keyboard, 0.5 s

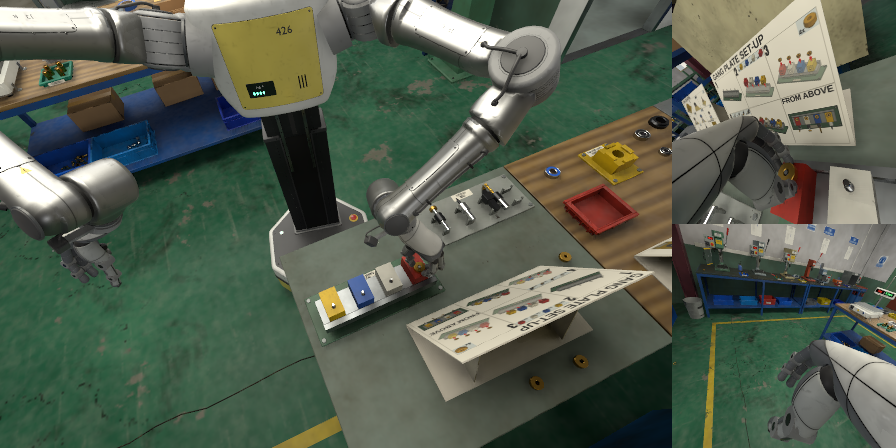R -501 543 257, -6 93 -37, -95 7 32, 51, tips 13 17 134, 26 84 135, 7 84 136, -11 43 71. L 148 777 365, 1 100 1, -88 1 48, 19, tips 16 -32 134, 26 -68 135, 7 -68 135, -11 -47 60. Base. Camera 880, -7 84 54, 100 9 0

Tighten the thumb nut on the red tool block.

R> x1 L> d1 w1 e27 x15 thumb -1 0 0 index 0 1 0
